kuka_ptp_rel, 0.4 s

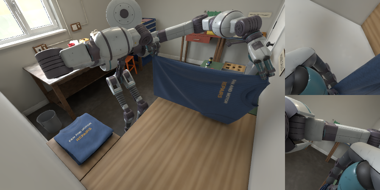R joints -32 134 89 131 147 -46 -33, 382 59 415, -15 25 -96, -28 92 28, 0, tips 22 51 151, 31 71 154, 6 70 153. L joints 142 42 -101 76 94 -44 -29, 982 235 422, 53 19 -83, -54 83 -15, 0, tips 23 -52 151, 31 -72 154, 7 -67 153. Torso joints 395. Base. Camera 1077 -549 797, -64 44 -63, 61 78 -8

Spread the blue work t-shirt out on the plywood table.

R: PTP_REL {A1 -1.36, A2 -3.74, A3 -2.70, A4 2.17, A5 -2.84, A6 -0.59, A7 -1.85}
L: PTP_REL {A1 -2.56, A2 -2.27, A3 -0.53, A4 0.47, A5 -2.90, A6 3.24, A7 3.32}
